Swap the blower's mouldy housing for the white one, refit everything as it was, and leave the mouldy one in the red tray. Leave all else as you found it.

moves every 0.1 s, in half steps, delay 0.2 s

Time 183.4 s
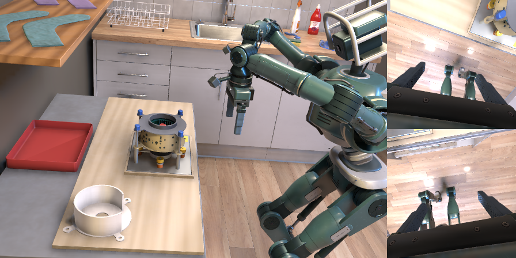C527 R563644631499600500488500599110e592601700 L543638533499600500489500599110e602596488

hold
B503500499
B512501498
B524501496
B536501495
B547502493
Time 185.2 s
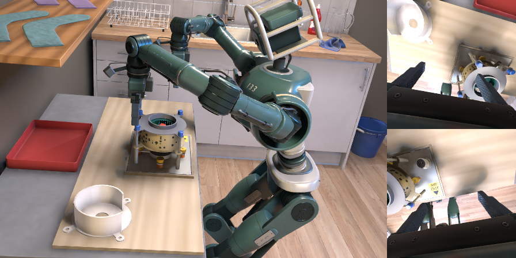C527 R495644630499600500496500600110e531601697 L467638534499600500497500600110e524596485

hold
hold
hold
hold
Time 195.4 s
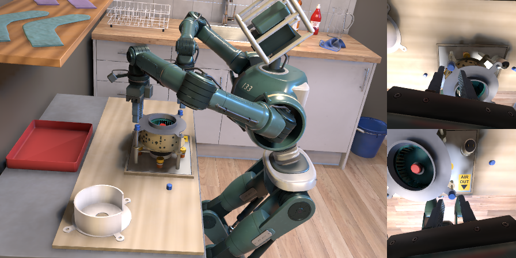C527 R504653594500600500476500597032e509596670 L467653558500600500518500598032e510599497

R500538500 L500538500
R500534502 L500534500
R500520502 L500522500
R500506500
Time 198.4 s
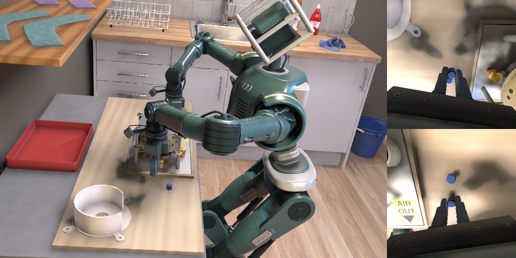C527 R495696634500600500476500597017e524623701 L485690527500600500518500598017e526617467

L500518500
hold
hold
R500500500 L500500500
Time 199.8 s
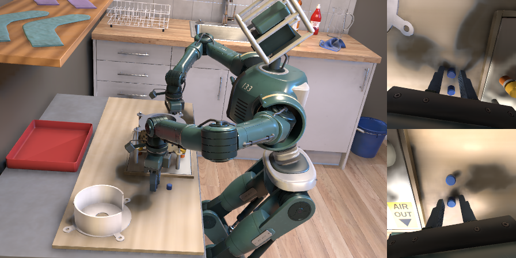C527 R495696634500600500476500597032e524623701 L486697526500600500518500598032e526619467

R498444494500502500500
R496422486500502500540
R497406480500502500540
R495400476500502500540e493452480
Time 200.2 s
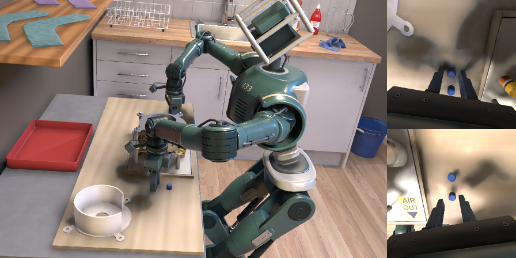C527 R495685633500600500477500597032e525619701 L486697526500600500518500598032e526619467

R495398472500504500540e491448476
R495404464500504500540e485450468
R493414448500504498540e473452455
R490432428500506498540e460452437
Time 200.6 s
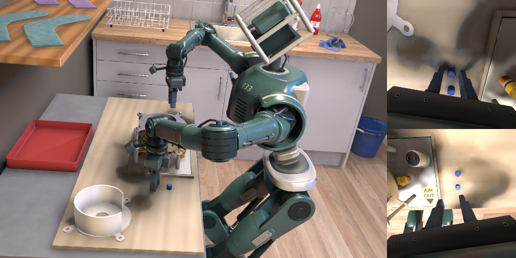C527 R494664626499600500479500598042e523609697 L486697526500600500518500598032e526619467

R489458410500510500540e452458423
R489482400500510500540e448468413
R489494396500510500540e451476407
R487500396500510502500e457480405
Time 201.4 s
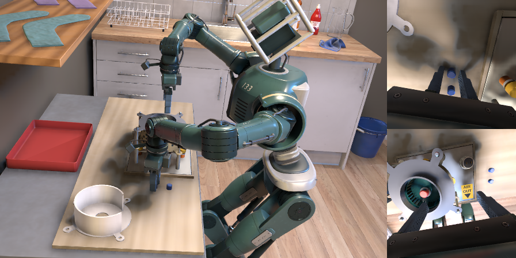C527 R490653586500600500492500600109e505596659 L486697526500600500518500598032e526619467

R493502448
R497500470500502500500
R498500488500502500500
hold
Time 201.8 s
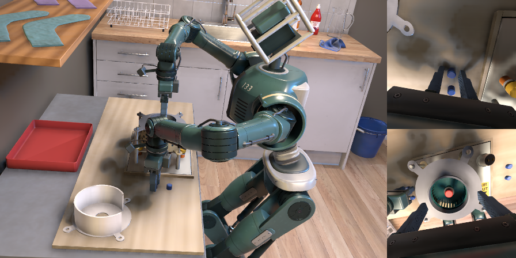C527 R489653573500600500496500600109e503596647 L486697526500600500518500598032e526619467

hold
hold
hold
R500514500
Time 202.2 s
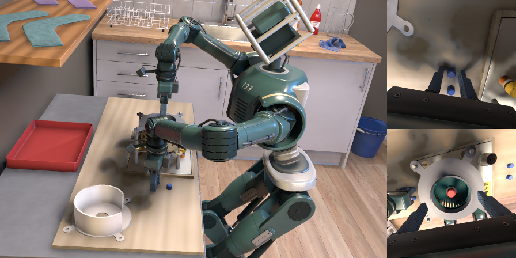C527 R489654573500600500497500600109e503596647 L486697526500600500518500598032e526619467

R500528500
R500536500
R500532500
R500520500
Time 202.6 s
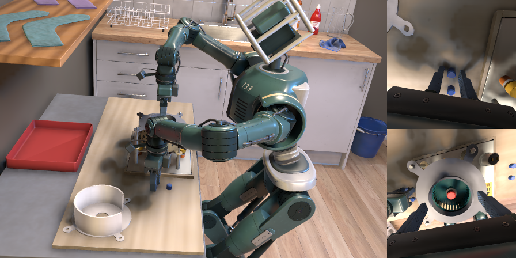C527 R488658573500600500497500600109e502599647 L486697526500600500518500598032e526619467

hold
hold
R500500500500500500460
R500500500500500500460
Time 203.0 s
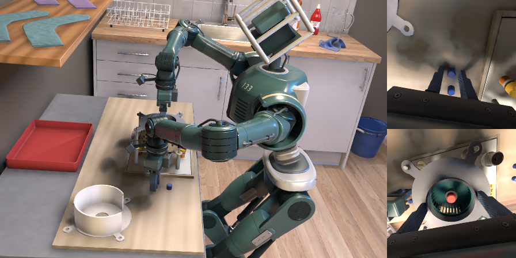C527 R488661573500600500497500600109e501600647 L486697526500600500518500598032e526619467

R500500500500500500460
R500500500500500500490
R500496500500500500490
R500484500500500500490 L500490500
R498468504 L500474500
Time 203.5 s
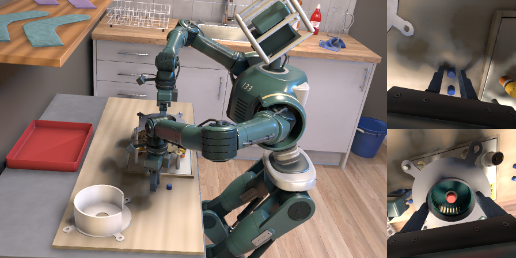C527 R488661573500600500497500600100e501600647 L486697526500600500518500598032e526619467

R487460522500502500500 L500448504
R475462545500504500500e513484538 L500426510500500500504
R462476571500506500500e514494558 L500408516500498500500
R453492589500508500500e512506568 L499400518
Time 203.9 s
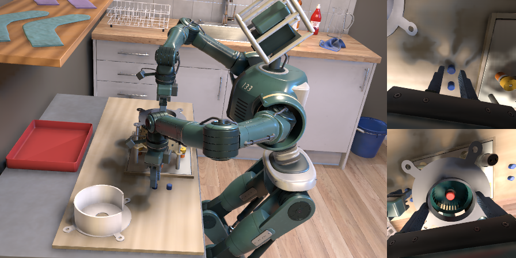C527 R487654576500600500498500600100e503597651 L486689527500600500518500598033e527616467

R447502595500508500500e514512570 L499396522500496500500
R447502597500508500500 L499400528500496498500
R447500597502508500500 L501412548500494498500
R447500595502508500500 L502426568500492500500e473450551
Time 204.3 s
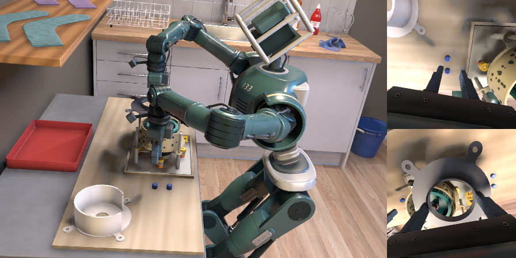C527 R476652594500600499503501600100e506599666 L486667531499600500516500599036e528607470

R447502595502508500500 L504452586500490500500e464452565
R449502595500508500500 L503478598500488500500e456464575
R449508595500508500500 L505494606500486500500e454474581
R449516593500508500500 L505500606500486500500e458478585
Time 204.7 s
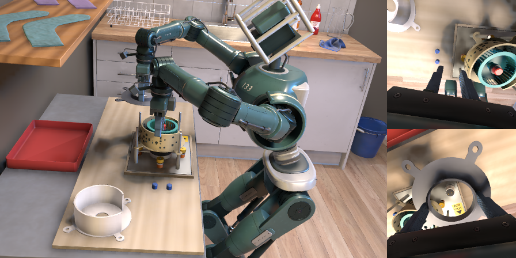C527 R465652615500600500509500600100e510603677 L487654547500600500510500600036e521597483

R456540583502506500500 L503502598500488500500e466482581
R462564571502506500500 L504502584502490500500e472488571
R471584553 L502510554502492500500
R479596539500504502500 L501518524
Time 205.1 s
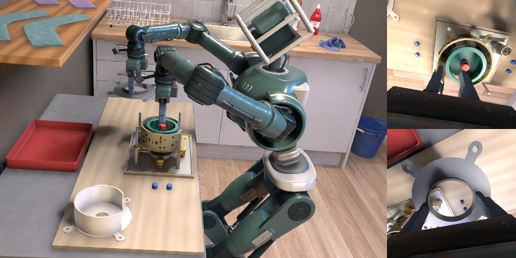C527 R455659634500600500514500599100e511609684 L487653568500600499500501600036e513593500

R483600530 L500514506
R485600528500502500500
R489594524500502500500e494536502
R491584520
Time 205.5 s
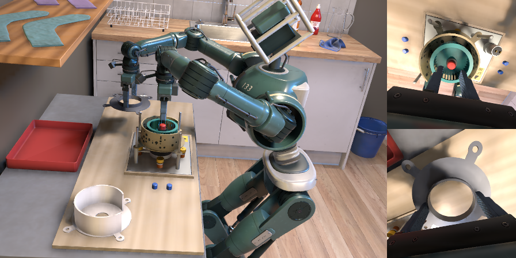C527 R450679642500600500517500599100e510619686 L488656574500600500497500600036e511594503

R496560510
R498538504
R500516500
hold
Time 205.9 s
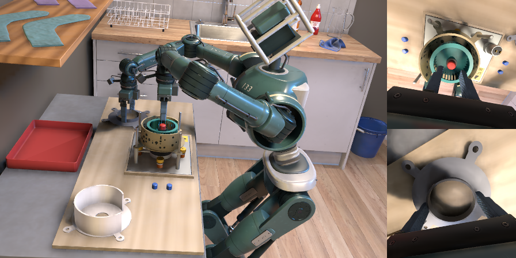C527 R448694646500600500518500598100e509623686 L488656574500600500498500600036e511594503

hold
hold
L498510500
L498520500
L498536500
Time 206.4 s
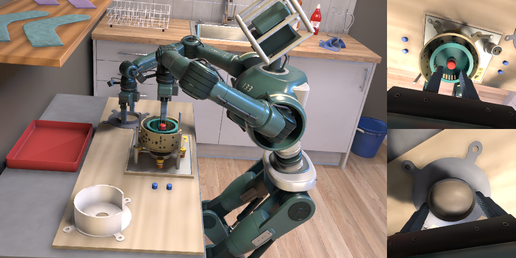C527 R448695646500600500518500598100e509624686 L488656574500600500498500600036e511594503

L498546502
L498540500
L498526500
L500512500
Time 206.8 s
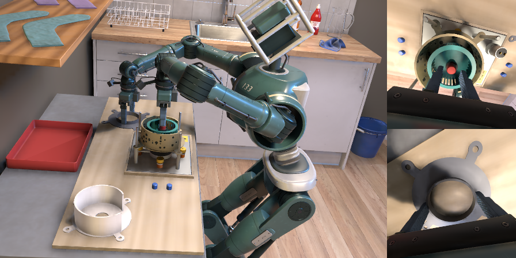C527 R448695646500600500518500598100e509624686 L487664574500600500498500600036e509598503

hold
hold
R500508500500500500510 L498500500500500500464
hold
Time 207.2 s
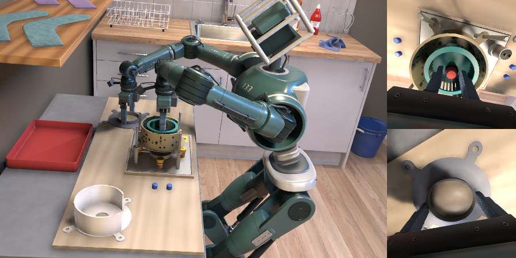C527 R448695646500600500518500598100e509624686 L487666574500600500498500600036e509599503

hold
R500502498
hold
hold
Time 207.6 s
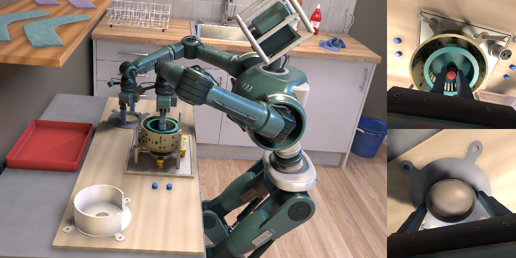C527 R448696646500600499517501598109e509624686 L487666574500600500498500600021e509599503

R500500498 L500498500
R500490498 L500484500e506486504
R502474496 L498466498
R506448486 L498448484
R513430472500498500460 L497446462
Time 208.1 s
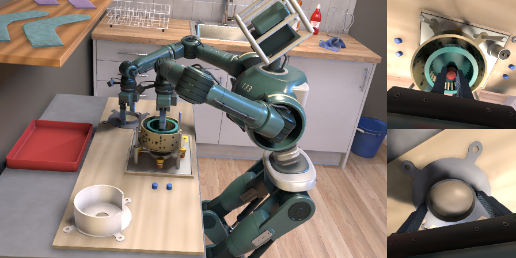C527 R448694645500600500517501598110e510623686 L487663574500600500498500600021e510597503

R519420455500498500460 L496462432
R524416445500496500460 L497486408
R526414441500496500460e497454480 L495500396e540512419
R526414439500496500460e497452476 L495508394e544516423
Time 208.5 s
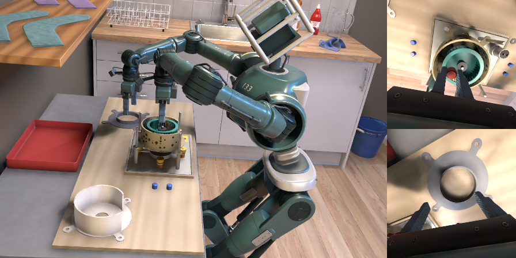C527 R452677637500600500516501599089e510616685 L486655560500600501498499600021e516596491

R530418437500496498460e495456470 L495522400e542526429
R532424433500496498460 L495540406e540536435
R534438423500494500460 L494558416
R538454413500494500500 L496570424
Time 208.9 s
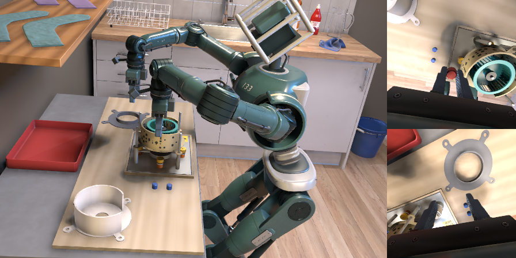C527 R459660623500600500513500599053e509607679 L485659538500600501498499600021e525601475

R543472407500494500500 L496578430
R545488403500492500500 L496582434
R545496403498492500500e484482442 L498582438e525538469
R545498401498494498500e486482436 L498582438e525534473
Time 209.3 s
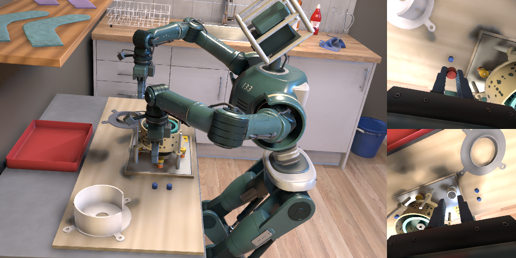C527 R468653604499600501508499600022e506602669 L484676523500600500497500600021e531612465

R547500403500494500500e486486432 L497578448
R547500401500492500500e488490428 L499572460
R547500401498492500500e490490424 L499552478
R545498403498494500500e494492422 L500534492
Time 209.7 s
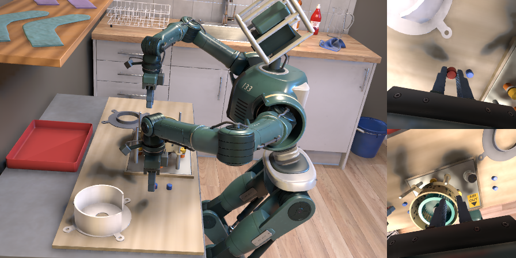C527 R478653583500600501502499600022e503598654 L484693512500600500498500600021e535619461

R541500411498494500500e498494424 L500516500
R536502421500494500500
R523508449
R511516476498498500500
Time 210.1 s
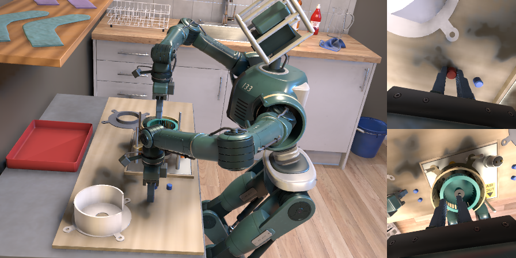C527 R487653564500600500498500600022e502597637 L484697510500600500498500600021e535620460

R502512494
hold
R500500500
hold
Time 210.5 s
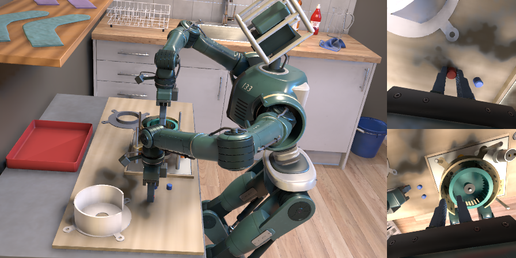C527 R489655560500600500497500600022e502598635 L484697510500600500498500600021e535620460

R498502500
R498512500
R500524500
R502542500
R502554500
R500548500
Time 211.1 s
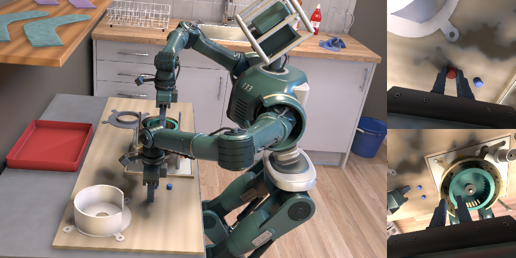C527 R489658560500600500497500600022e502599635 L484697510500600500498500600021e535620460

R500532500
R500516498
hold
hold
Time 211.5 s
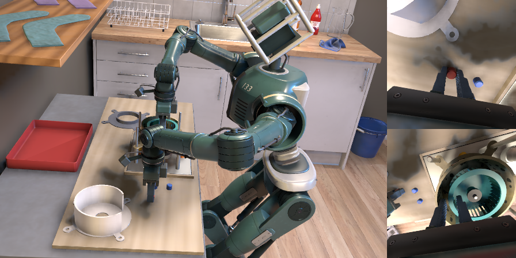C527 R489667560500600499497501600022e500603635 L484697511500600500498500600021e535620460

R500500500502500500477 L500504500500500500515
hold
hold
L500498502
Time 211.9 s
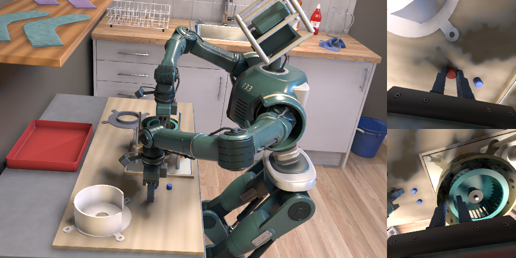C527 R489668560500600500497500600014e500603634 L484697510500600500498500600031e535621460

R500498500
R500490500
R498476500 L500498500
R498458500 L500488500
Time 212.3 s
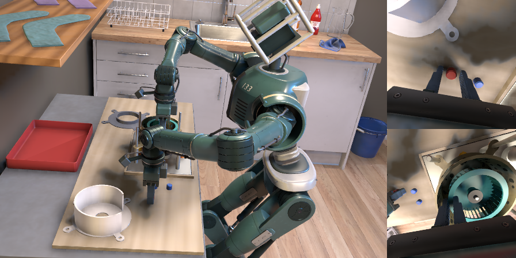C527 R489668560500600500497500600009e500603634 L484697511500600500498500600036e535621460

R500442500 L500474502
R500438500 L500454514500500506500
R498444506e512472504 L499440528500500516486
R497456534e511474530 L499432546499502526500
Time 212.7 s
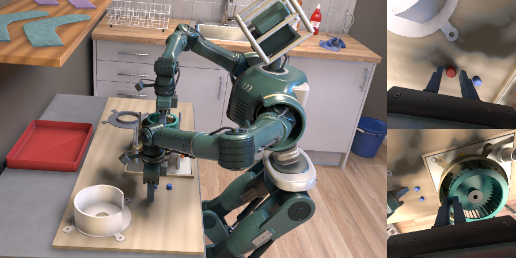C527 R489658560500600500497500600009e502599635 L484693511499600500498500600036e536619460

R496464562 L500430558499502532500
R496476588 L500430564499502534500
R493486600500500498500 L500430564499502536500
R493496604 L500430564501502536500e489460520
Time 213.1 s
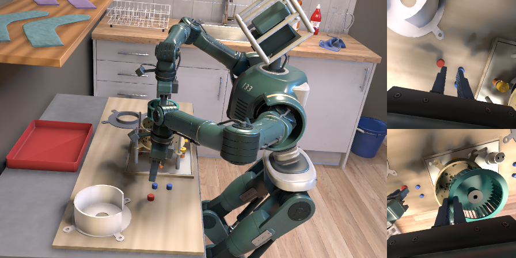C527 R488649569499600500497500600009e504595646 L484679521479598499498500600022e537613461

R493500606 L500430564501502534500
R493500606e527508593 L502430564501502534500
R493500606e534510589 L502434564501502536500
R493500606e538514585 L500444562501502536500
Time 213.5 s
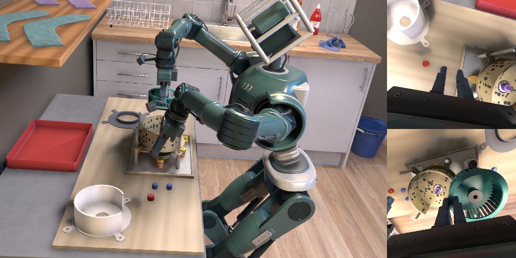C527 R486648592500600499497501600009e508597667 L484663535454589500500500600022e534604466

R493500604e540520583 L500458562499502534500
R493500596e538520571 L502478556499502530500
R494500584e536518559 L503494548501502526500
R496500560 L501512528502502516500
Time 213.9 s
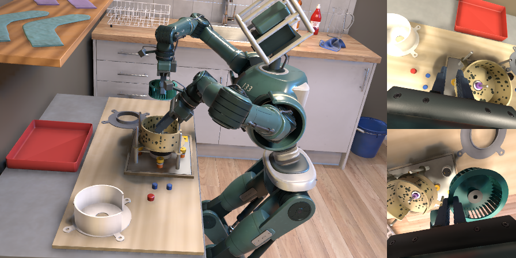C527 R485648612500600499497501600009e514600681 L484653547435576500501500600022e529597474

R499500536 L500522510
R500500516 L500516500
L502506500500500500500
hold
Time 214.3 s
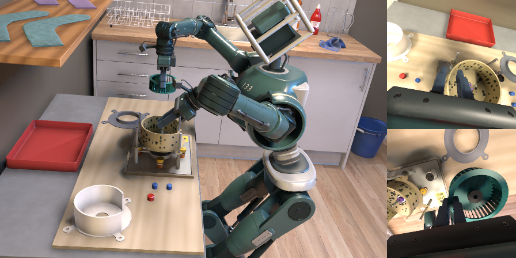C527 R484648626500600500497500600009e520603691 L485655554426567502502500600022e522596482

L500500500
hold
hold
L500510500
L500522500
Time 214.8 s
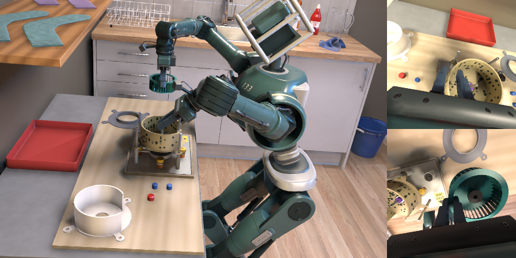C527 R484648626500600500497500600009e520603691 L485655554426567502502500600022e522596482

L498538500
L498548500
L498544500
L500530500
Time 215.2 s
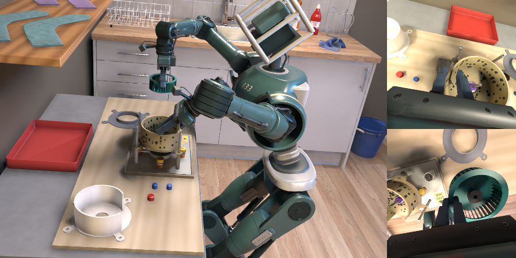C527 R484648626500600500497500600009e520603691 L484662554426567501502500600022e519600483

L500514500
hold
hold
L500498500500500500478
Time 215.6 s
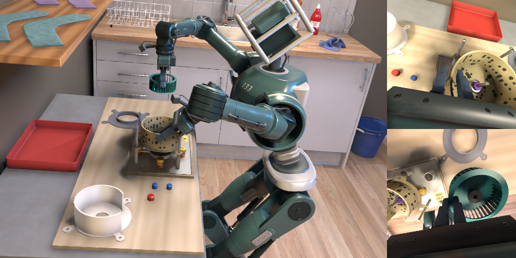C527 R484648626500600500497500600009e520603691 L484666554426567501502500600022e517602484

hold
L500500500
hold
hold
hold
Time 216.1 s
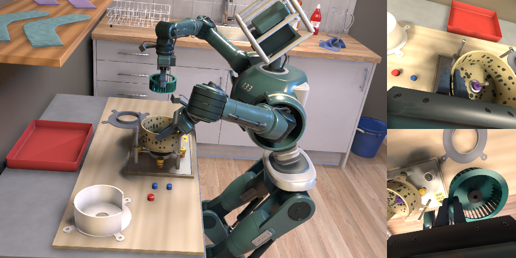C527 R484648626500600500497500600009e520603691 L484666554426567502502500600007e517602484

L498498498
L500486498
L500466498e516474498
L502434496
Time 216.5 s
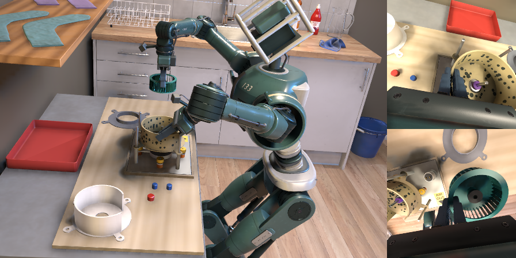C527 R484648626500600500497500600009e520603691 L484666555426567502503500600007e518601484

L502410496
L502412496
L494426498
L462452497
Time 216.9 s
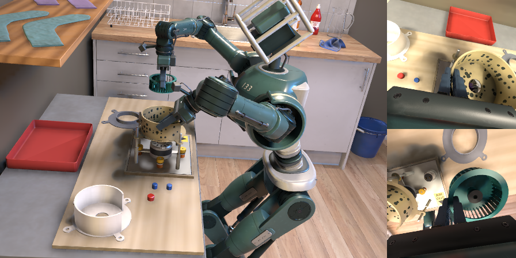C527 R484648626500600500497500600009e520603691 L484651554427568503503500600007e525594480

L426472498500494504500
L402484499e486508510
L392482499500498502500e482508515
L388484499502498502500e476512517
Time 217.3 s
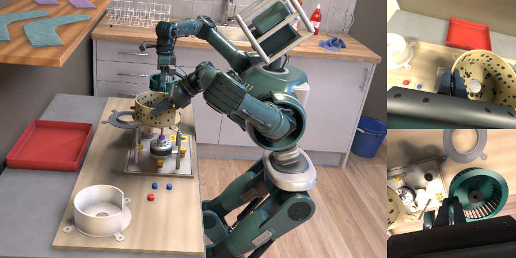C527 R484648626500600500497500600009e520603691 L474642554426567500500501600007e525593481

L386490497e471514523
L386494497502498502500
L386496499500496502500
L386500499
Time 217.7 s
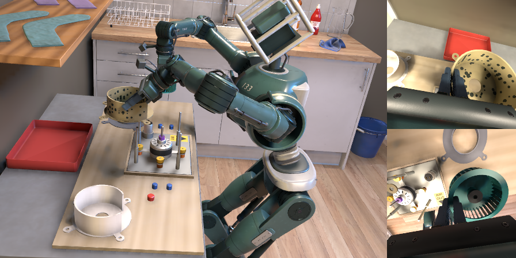C527 R484648626500600500497500600009e520603691 L450640553426567499499500600007e519596486

L386500499502498502500
L386500499502498502500
L386500501
L386506501500498502500
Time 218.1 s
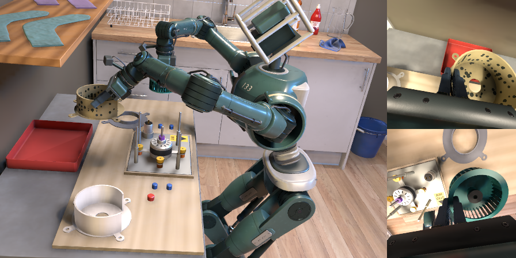C527 R484648626500600500497500600009e520603691 L429639552426567497496500600007e513599493

L390516499
L404542499500498502500
L424570500
L452594501
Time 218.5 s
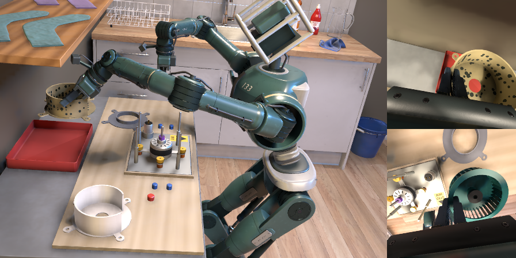C527 R484648626500600500497500600009e520603691 L402642552426568495494501600007e502610512

L478606501502500502500
L494612502
L500612502
L502606502
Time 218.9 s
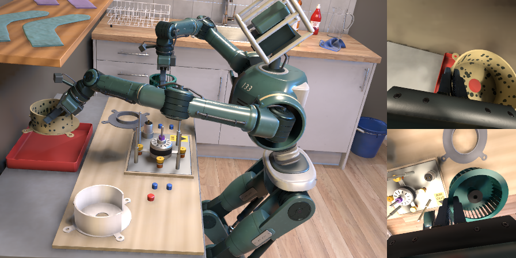C527 R484648626500600500497500600009e520603691 L393663552426567495493500600007e498622517

L502594500
L502568500
L502542502
L500518502
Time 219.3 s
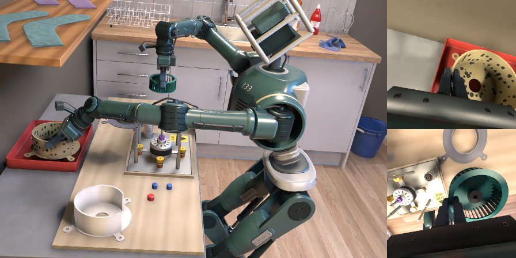C527 R484648626500600500497500600009e520603691 L393682552426567495493500600007e498631518

hold
hold
L498502500500500500500
hold
hold
